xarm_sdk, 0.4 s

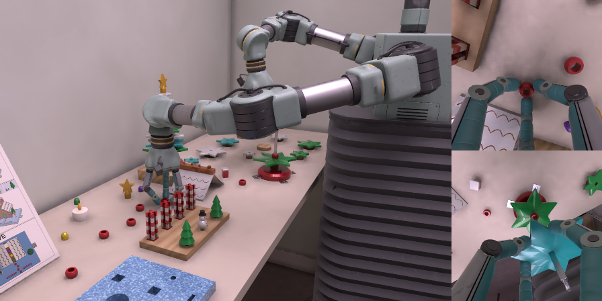R 418 -5 192, -16 -5 -99, -92 -36 17, 42, tips 0 -1 143, 38 20 146, -38 20 146. L 625 288 17, 0 0 -100, 66 75 0, 24, tips 0 19 147, 18 -10 147, -18 -10 147. Base. Camera 198 1144 455, 27 -91 -30, -96 -29 1
right.set_servo_cartesian([417.8, -4.7, 192.4, 170.1, 0.7, -68.5])
right.set_gripper_position(253)
right.move_thumb(0.0, -1.4, 143.2)
right.move_index(38.2, 19.7, 146.2)
right.move_middle(-38.4, 19.7, 146.0)
left.set_servo_cartesian([624.7, 288.1, 17.3, 180.0, 0.2, 138.6])
left.set_gripper_position(142)
left.move_thumb(0.0, 18.9, 146.6)
left.move_index(17.6, -10.1, 146.6)
left.move_middle(-17.7, -10.3, 146.5)
base.move(0.0, 0.0, 0.0)

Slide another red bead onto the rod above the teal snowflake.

right.set_servo_cartesian([417.6, -5.1, 116.4, 170.0, 0.8, -68.5])
right.set_gripper_position(164)
right.move_thumb(0.0, -0.1, 142.6)
right.move_index(20.3, 15.8, 142.3)
right.move_middle(-20.4, 15.8, 142.0)
left.set_servo_cartesian([624.5, 288.1, 17.3, 180.0, 0.2, 138.6])
left.set_gripper_position(26)
left.move_thumb(0.0, 14.2, 145.5)
left.move_index(12.1, -7.1, 145.1)
left.move_middle(-13.2, -7.6, 144.9)
base.move(0.1, 0.0, 0.0)
